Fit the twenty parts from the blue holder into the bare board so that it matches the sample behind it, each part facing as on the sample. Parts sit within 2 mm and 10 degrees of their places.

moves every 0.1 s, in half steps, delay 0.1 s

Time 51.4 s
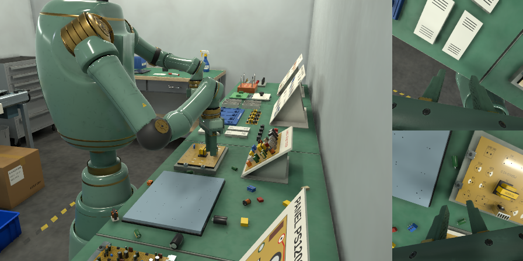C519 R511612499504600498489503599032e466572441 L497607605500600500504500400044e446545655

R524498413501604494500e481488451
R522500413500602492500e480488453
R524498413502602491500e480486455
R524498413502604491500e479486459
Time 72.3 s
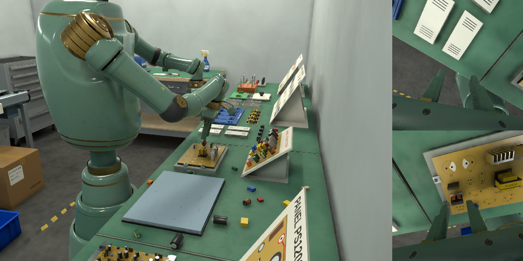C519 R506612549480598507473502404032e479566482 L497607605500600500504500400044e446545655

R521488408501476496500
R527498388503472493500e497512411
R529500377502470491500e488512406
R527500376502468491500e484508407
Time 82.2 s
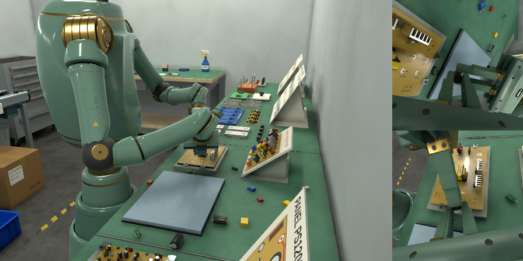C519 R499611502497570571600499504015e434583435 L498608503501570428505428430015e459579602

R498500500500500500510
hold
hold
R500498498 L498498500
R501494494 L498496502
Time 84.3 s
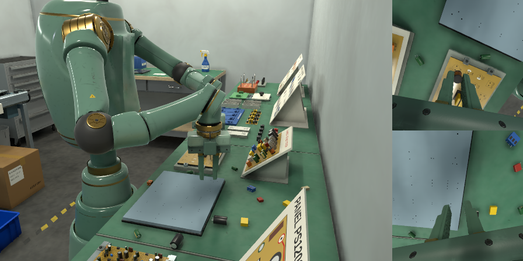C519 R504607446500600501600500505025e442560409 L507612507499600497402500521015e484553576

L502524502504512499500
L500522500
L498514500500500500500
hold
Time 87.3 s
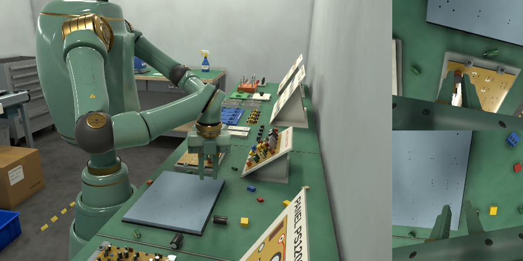C519 R504607446500600501600500505025e442560409 L507621508499600501404499529015e481556574

L498504500
L498506500
L500506500
hold
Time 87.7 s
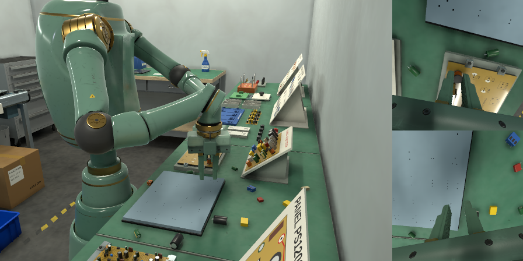C519 R504607446500600501600500505025e442560409 L507622508499600501404499529015e481557574

hold
R500500500500500500513 L500500500500500500514
R505502505500504500500 L500500500500500500508
R512504510500510500500
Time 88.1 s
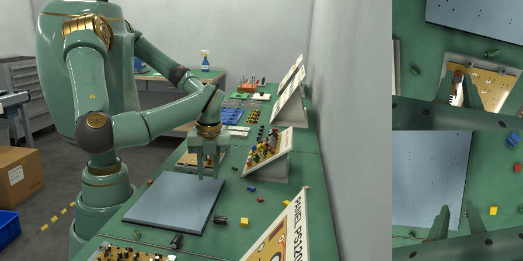C519 R504607446500600501600500504038e442560409 L507622508499600501404499529029e481557573

R534512523500526500500 L498496500
R555522539500542500500 L498490500
R576530551500558500500 L500484500
R586534559500566500500e571536583 L500480500
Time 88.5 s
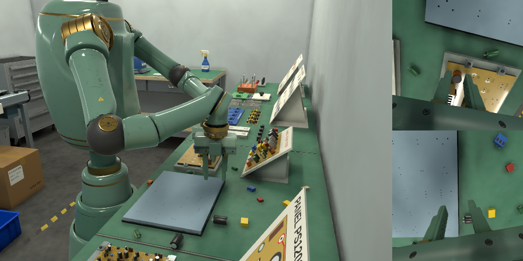C519 R513611452500600501598500482038e452565418 L507621508499600501404499529023e481556574

R589536563500568498500e571532591 L500484500
R585534562500566498500e566520590 L500488502
R574530552500558498500e558510578 L500492500
R558524541500544498500 L500494500
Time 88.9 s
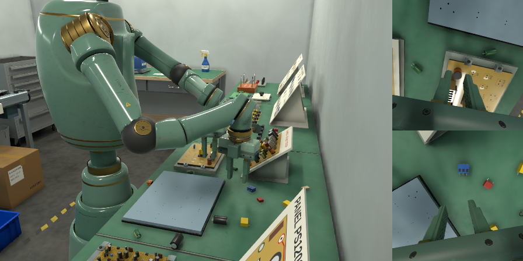C519 R531618465499600501579501439038e467569436 L507618508499600501404499529023e482555574

R534526523500526498500
R515528511500512498500
R504526501
R500518500
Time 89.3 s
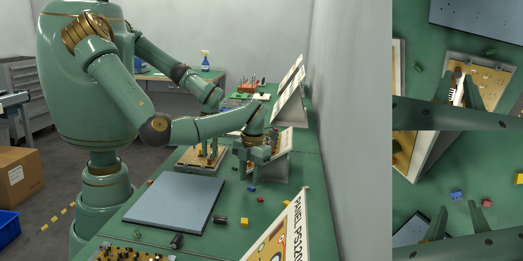C519 R537624469499600501568501427038e470570442 L507618508499600501404499529023e482555574

R500508500500500498500
hold
hold
hold
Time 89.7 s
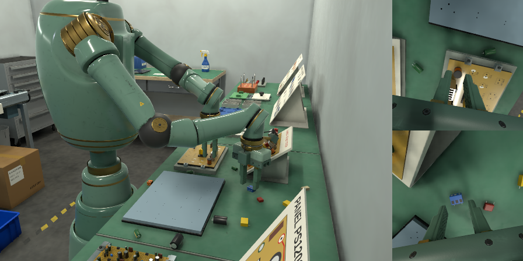C519 R538625469500600500568500427038e470570442 L507618508499600501404499529023e482555574

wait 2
R498500500
R498504498
R500506498500498500500
R500508500
R500508500
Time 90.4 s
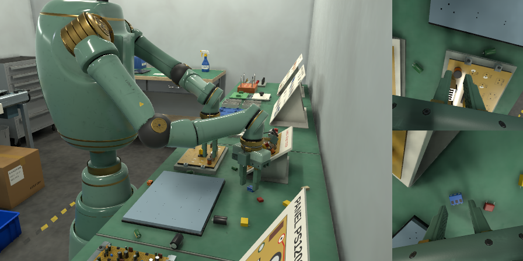C519 R537626469500600500569501427038e470570442 L507618508499600501404499529023e482555574

R500508500
R500508500
R498508500
R498508500
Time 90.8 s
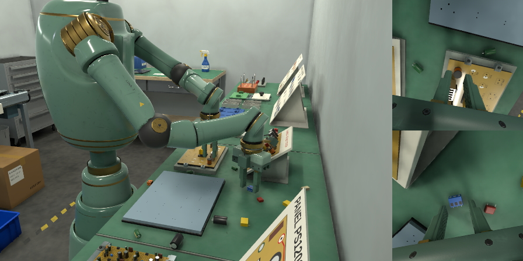C519 R538628469500600500569500427038e469571443 L507618508499600501404499529023e482555574

R500508500
hold
hold
hold
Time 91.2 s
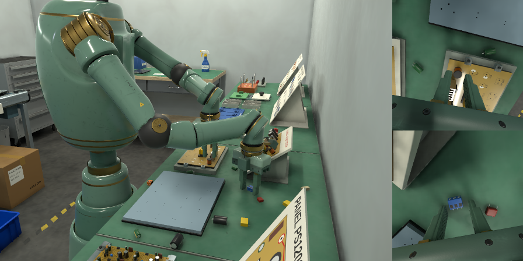C519 R538630469500600500569500427038e469571443 L507618508499600501404499529023e482555574

hold
R498500500
R498498500
R498498500
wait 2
R500500500500500500479
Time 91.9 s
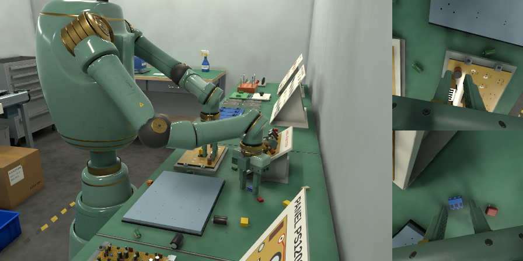C519 R537630469500600500569500427038e469571443 L507618508499600501404499529023e482555574

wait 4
R498498500500500500494
hold
hold
hold
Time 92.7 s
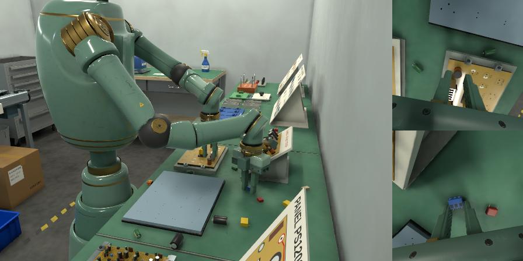C519 R537630469500600501569501427021e469571443 L507618508499600501404499529023e482555574

L498498500498494500500
R500498500 L496496501494484499500
R498490502 L492490500484464501500
R495480505502496500500 L489486498474442503500
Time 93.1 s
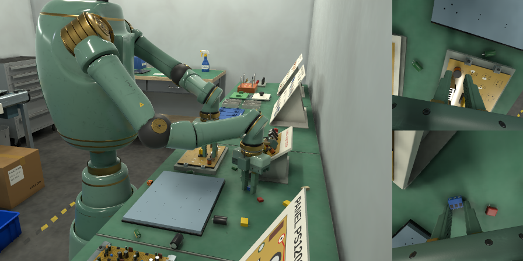C519 R537629469500600501569501427021e469571443 L507617507499600496401500517023e482556578

R479468517512486499500 L487482499467422509500
R459460535524474499500 L483480497462412514500
R429458560542456495500 L483476497460408523500
R405460580555440490500 L483476497459410529500
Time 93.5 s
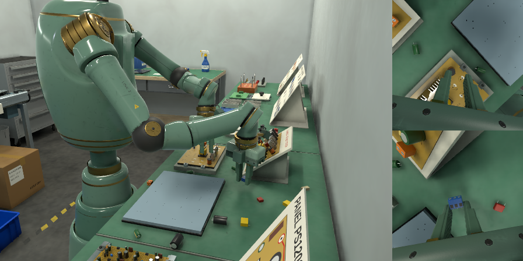C519 R530622476501599517581509442021e463573437 L504613507500596471410487459023e479562591

R389462593564432482500e407534467 L483476497459412535500
R389460593567434477500e400536483 L481474498460414541500
R398460585562442472500e405534496 L484474499459418548500
R413464572553454472500e415528506 L485476499459424550500
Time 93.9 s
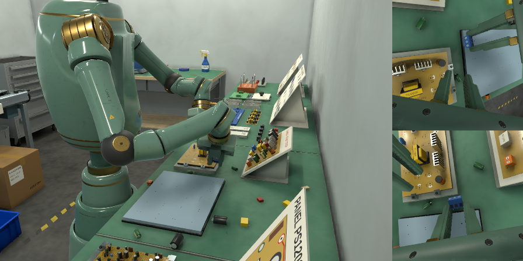C519 R508614494499582557599509489021e443579432 L500607507501583445459450424023e470571602

R441476549537470480500 L486480501465438546500
R469488527522484487500 L490484500473454538500
R488496511 L495494495485474524500
R497498505504498499500 L498502492492488510500
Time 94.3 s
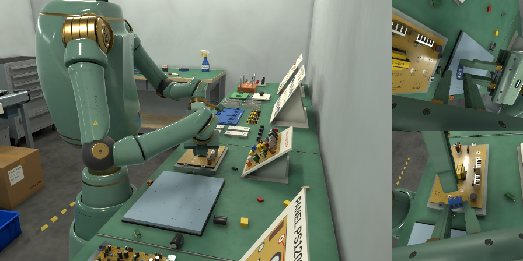C519 R500610501498571571600499504021e435582433 L498604506502572430502430428023e462576606

L498506492497496503500
L499504494
hold
hold
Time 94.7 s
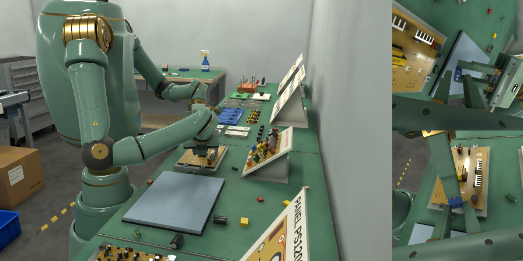C519 R499610501497570571600500504021e435582433 L498605505502571429504429429023e461577606

hold
L498500500
L498502498
L499504494502502500500
L498504492
L499504494
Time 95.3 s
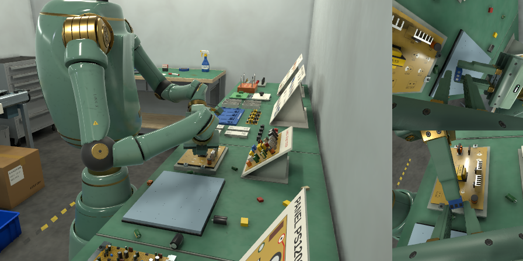C519 R499610501497570571600500504021e435582433 L498606504502571430503430429023e461577605

L499504494
L499504494
L501504494
L501506496
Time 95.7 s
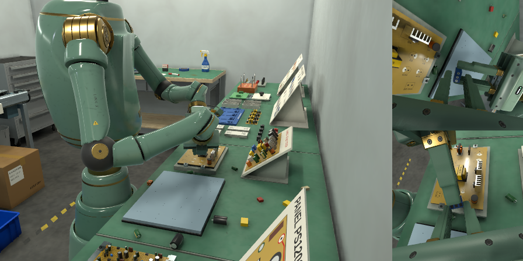C519 R499610501497570571600500504021e435582433 L498607503502571430503430429023e461577603

L499506496
L499504496
hold
hold
